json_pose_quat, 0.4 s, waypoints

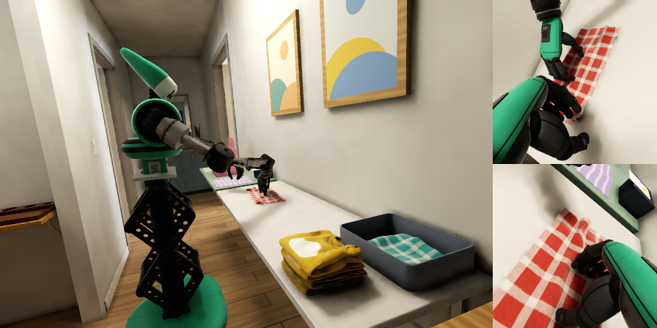R 528 -15 19, 1 -2 -100, 11 99 -2, 62, tips 15 8 124, 21 86 126, 4 85 126, -13 86 122, -27 88 109. L 406 137 98, 1 -1 -100, -69 73 -1, 30, tips 15 -24 124, 21 -69 125, 4 -69 126, -13 -70 121, -27 -72 109. Base. Camera 70 -1270 408, 28 95 -16, 95 -30 -9
{"right": {"position": [0.528, -0.015, 0.019], "rotation": [0.007, 0.054, 0.998, -0.010], "gripper": 0.062, "thumb": [0.015, 0.008, 0.124], "index": [0.021, 0.086, 0.126], "middle": [0.004, 0.085, 0.126], "ring": [-0.013, 0.086, 0.122], "little": [-0.027, 0.088, 0.109]}, "left": {"position": [0.406, 0.137, 0.098], "rotation": [0.001, -0.369, 0.929, -0.005], "gripper": 0.030, "thumb": [0.015, -0.024, 0.124], "index": [0.021, -0.069, 0.125], "middle": [0.004, -0.069, 0.126], "ring": [-0.013, -0.070, 0.121], "little": [-0.027, -0.072, 0.109]}, "base": [0.000, 0.000, 0.000]}

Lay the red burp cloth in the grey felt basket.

{"right": {"position": [0.529, -0.014, 0.012], "thumb": [0.015, 0.008, 0.125], "index": [0.021, 0.085, 0.126], "ring": [-0.013, 0.086, 0.121]}, "left": {"thumb": [0.014, -0.024, 0.124], "little": [-0.028, -0.071, 0.110]}}
